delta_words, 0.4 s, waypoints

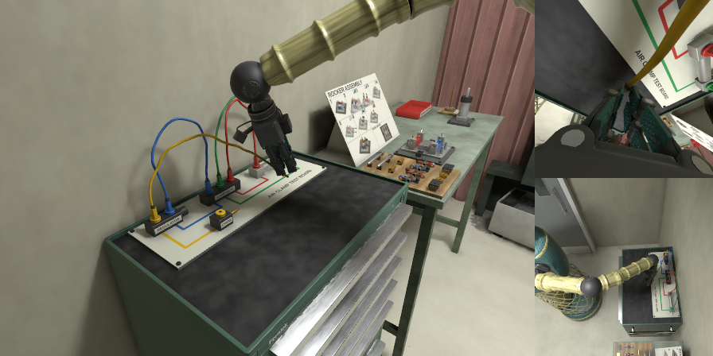R 32 366 762, 31 93 18, 5 -21 98, 12. Base. Camera 486, -2 47 88, 100 3 0

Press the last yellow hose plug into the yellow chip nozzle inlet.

R left 49 up 22 near 62 tipaway 4 cw 17 tipleft 28 close 12 B500500500
